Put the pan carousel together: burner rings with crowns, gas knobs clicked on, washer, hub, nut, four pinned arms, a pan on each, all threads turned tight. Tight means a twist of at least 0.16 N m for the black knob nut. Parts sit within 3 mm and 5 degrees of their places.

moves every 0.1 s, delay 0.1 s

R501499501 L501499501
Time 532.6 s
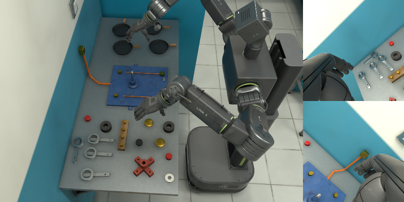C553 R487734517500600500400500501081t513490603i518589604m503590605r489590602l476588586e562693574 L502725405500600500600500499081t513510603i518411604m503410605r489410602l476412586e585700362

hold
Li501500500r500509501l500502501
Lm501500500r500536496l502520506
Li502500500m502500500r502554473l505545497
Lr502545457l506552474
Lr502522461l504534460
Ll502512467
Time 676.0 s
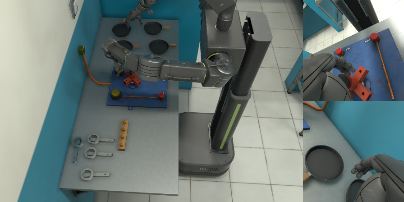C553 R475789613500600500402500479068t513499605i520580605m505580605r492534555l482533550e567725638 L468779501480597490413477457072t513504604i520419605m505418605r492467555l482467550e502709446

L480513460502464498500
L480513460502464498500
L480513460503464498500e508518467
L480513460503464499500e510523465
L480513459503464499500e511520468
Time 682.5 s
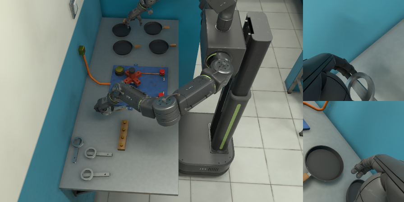C553 R475789613500600500402500479068t513499605i520580605m505580605r492534555l482533550e567725638 L446794460501600502600499503050t512492605i520429605m506429605r491466548l482466544e518723407

L529474554502483499500e479485531
L529474554501483499500e477481538
L529475554501484499500e477470548
L529474555501484499500e480460556
L529475553502484499500e485455562
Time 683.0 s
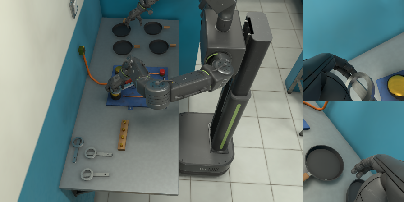C553 R475789613500600500402500479068t513499605i520580605m505580605r492534555l482533550e567725638 L458783485499600504596500528050t512492605i520429605m506429605r491466548l482466544e510715420

L526481546501485499500e491458560
L521489536501488499500e496467553
L513495522e499480536
L506498509501497499500
hold
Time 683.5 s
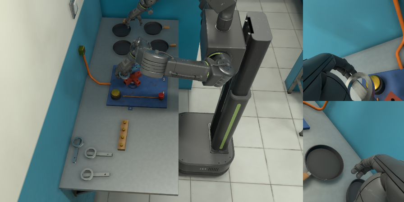C553 R475789614500600500402500479068t513499605i520580605m505580605r492534555l482533550e567725638 L467777502499600505589499545050t512492605i520429605m506429605r491466548l482466544e506699443

hold
L501498499
hold
hold
hold
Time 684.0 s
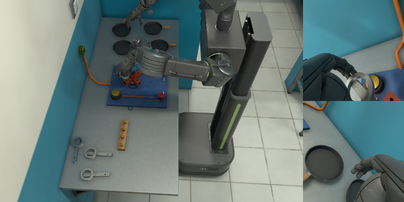C553 R475789614500600500402500479068t513499605i520580605m505580605r492534555l482533550e568725638 L467777502499600506589498545050t512492605i520429605m506429605r491466548l482466544e506698445

hold
L501498498
hold
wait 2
L489500492e501498500
L476502484e501500496
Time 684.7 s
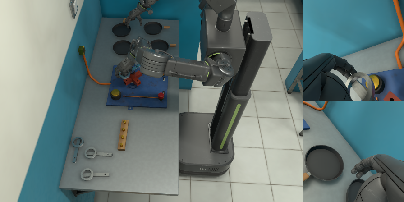C553 R475789614500600500402500479068t513499605i520580605m505580605r492534555l482533550e568725638 L467777502499600506589498545050t512492605i520429605m506429605r491466548l482466544e506698444

L464505477
L460509474500501500500
L461520474
L464531477
L469536480e490541493
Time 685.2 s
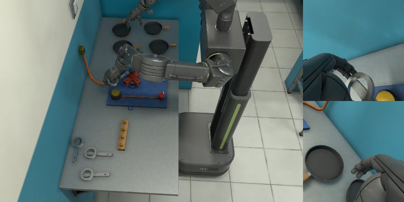C553 R475789613500600500402500479068t513499605i520580605m505580605r492534555l482533550e568725638 L451783492500600505590498544050t512492605i520429605m506429605r491466548l482466544e505701441

L474536483500501501500e491542494
L485532489e494533497
L496527495e495522504
L505517502
L509507506
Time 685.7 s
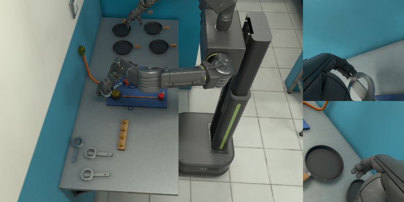C553 R475789613500600500402500479068t513499605i520580605m505580605r492534555l482533550e568725638 L442798487500600505590498544050t512492605i520429605m506429605r491466548l482466544e502716439

L510502507
L510500507
L509499507
L509498506
L507498504
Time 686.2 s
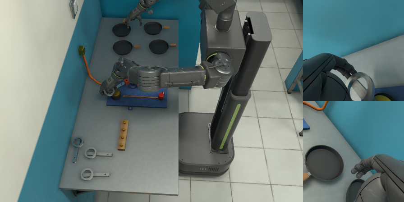C553 R475789614500600500402500479068t513499605i520580605m505580605r492534555l482533550e568725638 L446799491499600505590499544050t512492605i520429605m506429605r491466548l482466544e501717441

hold
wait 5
Lt504472494i500516498m498512498r500499499l500499499
hold
hold
hold
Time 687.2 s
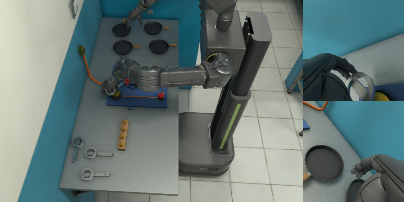C553 R475789614500600500402500479068t513499605i520580605m505580605r492534555l482533550e568725638 L447799492499600505590499544050t512492605i521429605m504430605r491465547l482465543e501717441

L507499503
L512499508
L516499512
L516498512
L511498509
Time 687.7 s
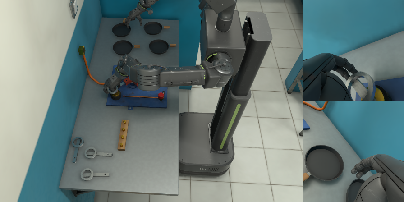C553 R475789614500600500402500479068t513499605i520580605m505580605r492534555l482533550e568725638 L451799495499600505590499544050t513492605i522429605m503430605r491465547l482465543e501717442

Lt502472495i497517498m501510499r500499500
hold
hold
Lt502473495m501512498
hold
hold
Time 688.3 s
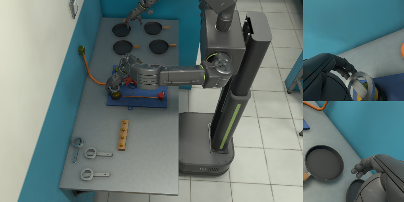C553 R475789613500600500402500479068t513499605i520580605m505580605r492534555l482533550e568725638 L453799496499600505590499544050t512491605i521429605m504429606r492464547l482465543e501717444

L502499499t501486498i499509499m501506499
Lt501500500i500500501m499500500
Lt500501500i500499500m500499500
Lt500502500i500499500m500499500
Lt500502500i500499500m500498500
Lt500503500i500498500m500498500
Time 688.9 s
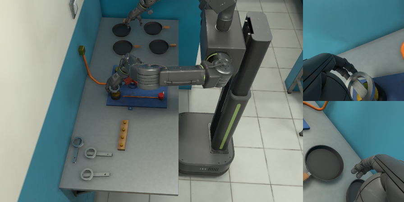C553 R475789614500600500402500479068t513499605i520580605m505580605r492534555l482533550e568725638 L453799496499600505590499544054t512493605i521426606m503427606r492464547l482465543e501717443

Lt500509500i499492500m501492500r500500502l500500502
L501500499i499491500m502492500r500501503l500501502
Lt501505500i499495500m502495500r500502506l501502505
Li499501500m501500500l500501503
L501494497i500504500r500500503
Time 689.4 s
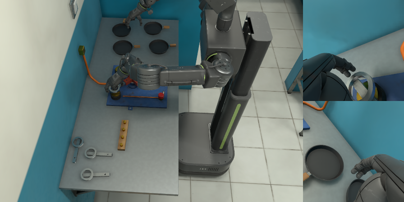C553 R475789614500600500402500479068t513499605i520580605m505580605r492534555l482533550e568725638 L453799497499600505590498544071t512502605i520417606m505419606r492465550l482466545e501717443

L502484495500502500500r500500502l500500501
L505482487499506500500r500500502l501500501e506484485
L509489474499512500500e510485471
L513499460499518500500l500500501e515496453
L517506450499523500500r500500501l500500501e523513434
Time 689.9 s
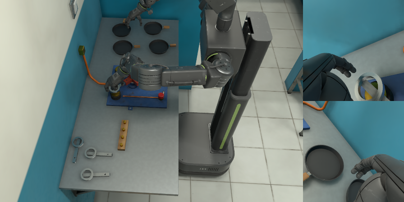C553 R475789614500600500402500479068t513499605i520580605m505580605r492534555l482533550e568725638 L454794493499600504593499537069t513502605i520421606m505420606r492466554l482467548e503713438

L519510444498526500500l500500501e533525424
L520512441498528500500l500500501e542528425
L520512441498528500500e549525431
L520511442498528501500e552518441
L519510447498525501500e550513452
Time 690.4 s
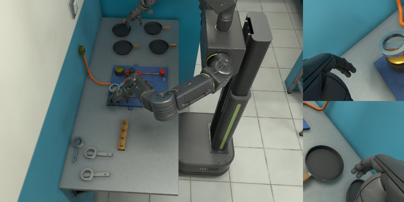C553 R475789613500600500402500479068t513499605i520580605m505580605r492534555l482533550e568725638 L462798469501600502600499499069t513502605i520421606m505420606r492466555l482467549e518721407

L515509455499521501500e543512465
L511506468499514501500e530509478
L505503483500508500500
L502500494500503500500
hold
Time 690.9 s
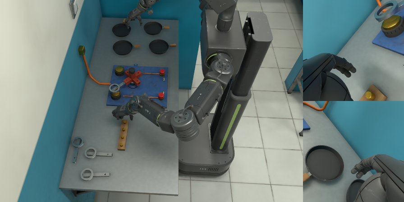C553 R475789613500600500402500479068t513499605i520580605m505580605r492534555l482533550e567725638 L468802451500600500595500470069t513502605i520421606m505420606r492466555l482467549e535726392

hold
hold
Lt500495500i500504500m500504500
Lt500489500i500510500m500510500
L501500500t500489500i500510500m500511500
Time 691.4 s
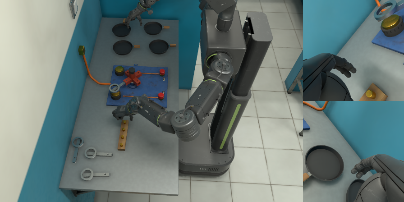C553 R475789613500600500402500479068t513499605i520580605m505580605r492534555l482533550e567725638 L468802450500600500595500470064t513499605i520423606m505422606r492466555l482467549e535726392

Lt500489500i500510500m500512500
Lt500498500i499500500m500501499
Lt500489499i499505499m500506498r500500499l501500499
Lt500498500i500504500m500503500r500501500l501500501
Lt500497500m500504500r500501500
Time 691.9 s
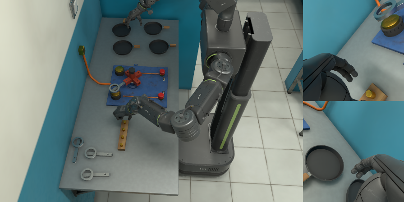C553 R475789613500600500402500479068t513499605i520580605m505580605r492534555l482533550e567725638 L468802451500600500595500470040t513486604i519433605m505434605r492466555l482467549e535726392

Lt500493499i500504500m500504500r500500499l500500501
Lt499500500i500501500m500501500r500499500
Lt500501500
Lr500500501
Lt500502500m500499500
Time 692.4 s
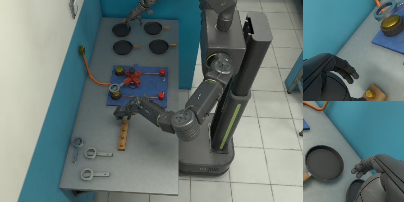C553 R475789613500600500402500479068t513499605i520580605m505580605r492534555l482533550e567725638 L468802451500600500595500470034t513484604i520437606m505437605r492466555l482467550e535726392

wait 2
L501507500t500495500i500506500m500505500
L502515501
L502522501t500495500i500506500m500505500
L502524501t500496500i500506500m500505500
L502521500499500500500t500496500i500506500m500505500
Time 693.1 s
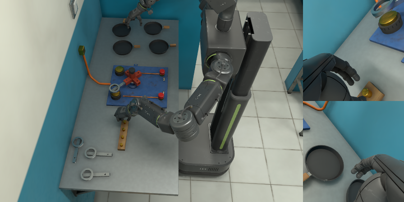C553 R475789613500600500402500479068t513499605i520580605m505580605r492534555l482533550e567725638 L468807451500600500595500470026t513481604i520442606m505441605r492466556l482467550e534728393

L501516500t500496500i500506500m500505500
L501509500t500496500i500506500m500505500
Lt500496500i500506500m500505500
Lt500496500i500507500m500505500
Lt500495500i500507500m500505500
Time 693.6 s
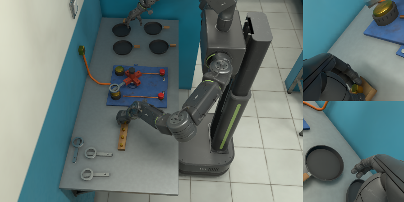C553 R475789613500600500402500479068t513499605i520580605m505580605r492534555l482533550e567725638 L468813451500600499595500469013t513475605i520451606m505449605r492466556l482467550e532731394

Lt500499500i500503499
Lt500495498i499503498m500502498r500500499
Lt501490497i498504498m500503498r500500498l500500498
Lt501486496i498505498m500504497r500500497
Li499506498m500505498l501500498
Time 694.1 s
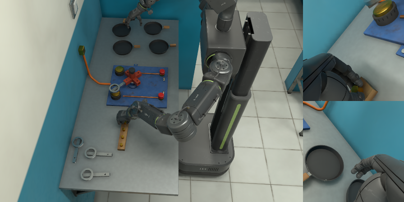C553 R475789613500600500402500479068t513499605i520580605m505580605r492534555l482533550e567725638 L468813451500600499595500469008t513474604i520455605m505451605r492466555l482467550e532731394

Li499507497m500506497r500500498l501500498
Lt501489496m500507497r500500498
L501497500r500500498l500500498
L501485501500501500500
L501472504i498505498r500500498l500500498
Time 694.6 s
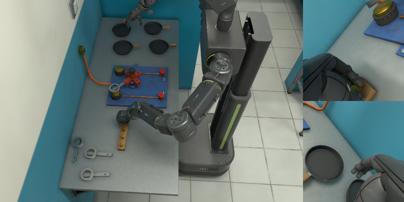C553 R475789613500600500402500479068t513499605i520580605m505580605r492534555l482533550e567725638 L468813451500600499595500470006t513472604i521456605m506451605r492466551l483467547e532731394

L501467516500505500500
Re499501500 L501470529500508500500e488484508
L501473545500513500500r500499498l500499498e478484516
L501475555500515499500e470484525
L501476561501517499500e467484530
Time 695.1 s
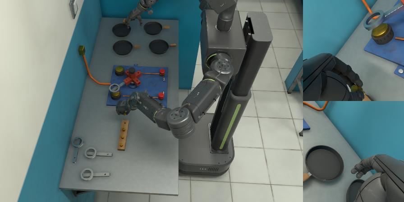C553 R475789613500600500402500479068t513499605i520580605m505580605r492534555l482533550e567725638 L468801460500600499592500461006t513472604i520455605m506451605r492466549l482467545e530725396

L502476562501517500500
L502475562501518500500r499499499l500499499
L502475562500518500500
L501476562500518500500e471483543
L501477560501517500500e475483542
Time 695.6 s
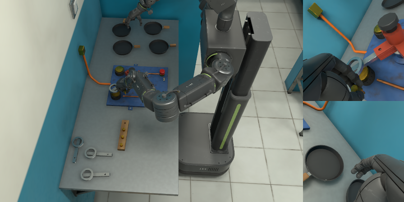C553 R475789613500600500402500479068t513499605i520580605m505580605r492534555l482533550e567725638 L468790488501600499578499438006t513472604i520455605m506451605r491465547l482465543e516718410

L501482551501514500500e480487538
L502489541501511500500e485493530
L502503525501507501500
L502515512501504501500
L501515503
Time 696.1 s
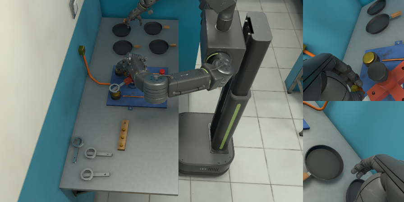C553 R475789614500600500402500479068t513499605i520580605m505580605r492534555l482533550e568725638 L468784510501600499564499423006t513472604i520455605m506451605r491465547l482465543e507713426

hold
L501502499500500500500
hold
hold
L501505499
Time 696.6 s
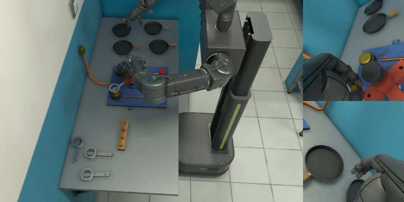C553 R475789614500600500402500479068t513499605i520580605m505580605r492534555l482533550e568725638 L468788511500600500563500422006t513472604i520455605m506451605r491465547l482465543e506716427

L501510499
L501512499
L500511499
L500510499
L501510499
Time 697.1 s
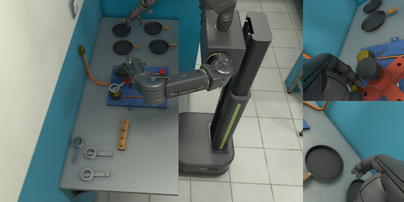C553 R475789614500600500402500479068t513499605i520580605m505580605r492534555l482533550e568725638 L468792511500600500563499422006t513472604i520455605m506451605r491465547l482465543e506719427

L501510499
L502510499
L501507499
Li499504499m499508497r500499500
L501500499
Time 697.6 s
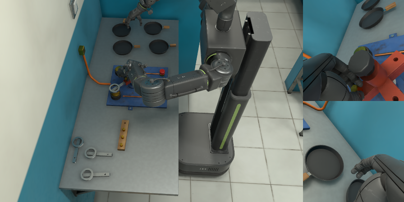C553 R475789614500600500402500479068t513499605i520580605m505580605r492534555l482533550e568725638 L468797511500600500563499422006t513472604i520455605m506451605r491465547l482465543e505722428

hold
hold
hold
Lt501492498m500505498
Lt500497499i500501499m500502499
